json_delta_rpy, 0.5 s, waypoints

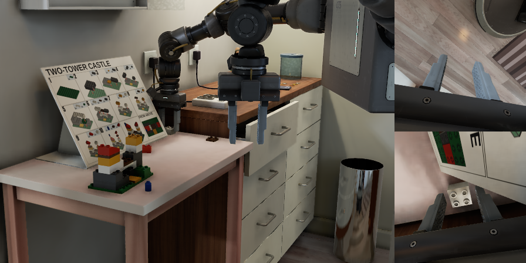R 528 -624 24, 0 0 -100, 86 -51 0, 47. L 369 191 197, 0 0 -100, -100 2 0, 41. Base. Camera 500 1151 441, -4 -97 -24, -100 4 1

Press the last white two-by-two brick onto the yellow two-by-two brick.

{"right": {"position": {"x": -0.7, "y": 0.5, "z": -7.8}, "rotation": {"roll": 0.4, "pitch": -0.2, "yaw": -0.5}, "grip": 0.00}, "left": {"position": {"x": -0.3, "y": 0.2, "z": 0.1}, "rotation": {"roll": -0.6, "pitch": -0.3, "yaw": 0.3}}}
